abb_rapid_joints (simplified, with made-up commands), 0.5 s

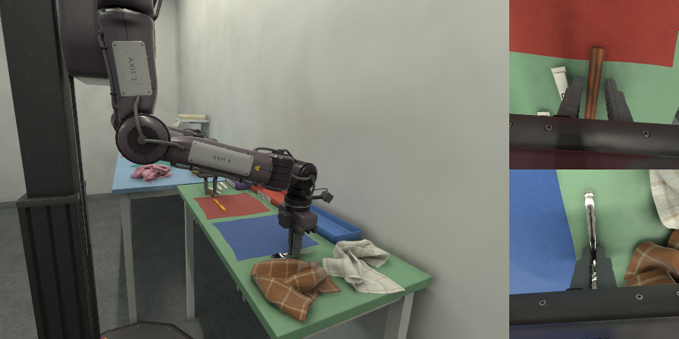R joints 0 3 9 79 -17 -79 8, 439 -280 15, 0 0 -100, 0 -100 0, 5. L joints -6 12 12 83 -49 -73 -56, 385 314 12, 0 0 -100, -100 5 0, 27. Torso joints 871. Base. Camera 64 -795 365, 43 88 -21, 90 -43 3
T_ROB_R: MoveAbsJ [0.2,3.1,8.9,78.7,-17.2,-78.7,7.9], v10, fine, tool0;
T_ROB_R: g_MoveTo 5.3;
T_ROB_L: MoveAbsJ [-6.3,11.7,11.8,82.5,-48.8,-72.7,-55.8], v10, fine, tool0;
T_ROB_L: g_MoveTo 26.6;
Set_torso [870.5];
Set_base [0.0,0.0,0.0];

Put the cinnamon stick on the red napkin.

T_ROB_R: g_MoveTo 4.7;
T_ROB_L: MoveAbsJ [-6.3,11.6,11.9,82.6,-48.9,-72.8,-55.8], v10, fine, tool0;
T_ROB_L: g_MoveTo 17.7;
Set_base [-0.1,-0.1,0.0];
